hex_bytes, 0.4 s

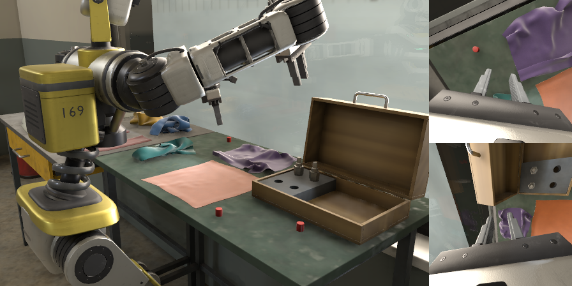R 236 146 1134, 31 92 24, -60 38 -71, 30. L 13 340 1464, 21 98 2, 4 1 -100, 40. Base. Camera 1207, 0 28 96, 100 1 0

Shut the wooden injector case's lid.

B8F76E80B84080992DBCA85A68F8C58BE872506A40800800800
